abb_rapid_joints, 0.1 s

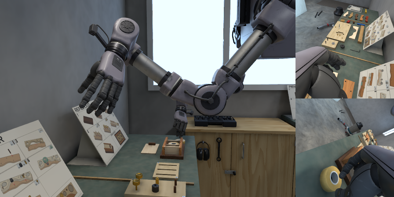R joints -3 38 84 86 -83 -124, 362 -381 47, 31 20 -93, -30 95 10, 10, tips 15 29 124, 22 64 125, 5 43 72, -11 40 64, -27 38 59. L joints 33 5 94 -35 -108 118, 572 420 366, 63 13 -77, 49 -84 25, 96, tips 15 12 123, 26 -105 124, 5 -106 125, -16 -106 122, -40 -102 103. Torso joints 668. Base. Camera 315 1000 439, 16 -98 -13, -99 -16 -2
T_ROB_R: MoveAbsJ [-3.2,37.7,83.6,85.6,-83.2,-124.1], vmax, fine, tool0;
T_ROB_R: g_MoveTo 9.7;
T_ROB_R: Set_thumb [15.3,28.9,124.3];
T_ROB_R: Set_index [22.0,63.9,125.4];
T_ROB_R: Set_middle [5.0,43.5,72.5];
T_ROB_R: Set_ring [-11.4,40.4,64.4];
T_ROB_R: Set_little [-27.2,38.2,58.6];
T_ROB_L: MoveAbsJ [32.9,4.5,94.5,-35.2,-107.6,118.4], vmax, fine, tool0;
T_ROB_L: g_MoveTo 96.0;
T_ROB_L: Set_thumb [15.0,12.0,123.1];
T_ROB_L: Set_index [25.9,-105.4,124.4];
T_ROB_L: Set_middle [5.0,-106.2,125.3];
T_ROB_L: Set_ring [-16.1,-106.3,121.7];
T_ROB_L: Set_little [-39.7,-102.0,103.2];
Set_torso [667.7];
Set_base [0.0,0.0,0.0];

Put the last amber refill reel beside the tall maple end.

T_ROB_R: MoveAbsJ [-1.9,35.9,80.2,83.8,-83.4,-126.5], vmax, fine, tool0;
T_ROB_R: g_MoveTo 9.6;
T_ROB_R: Set_thumb [15.4,28.8,124.3];
T_ROB_R: Set_index [21.6,64.1,125.4];
T_ROB_R: Set_middle [5.0,43.6,74.5];
T_ROB_R: Set_ring [-11.5,40.1,66.1];
T_ROB_R: Set_little [-27.5,38.3,58.8];
Set_base [-0.1,0.1,0.0];
